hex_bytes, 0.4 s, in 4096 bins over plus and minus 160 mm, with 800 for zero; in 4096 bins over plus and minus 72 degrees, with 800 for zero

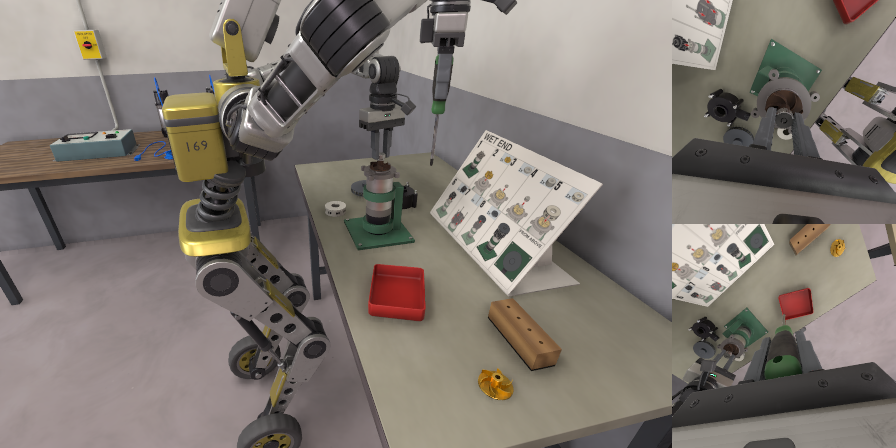R 187 116 693, 0 100 0, -19 -1 -98, 32. L 114 319 947, 0 100 0, -89 0 -45, 23. Base. Camera 565, -1 49 87, 100 2 0

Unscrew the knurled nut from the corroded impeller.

800800800800800800CB38008007FC7FD7FF24DFFC800800800
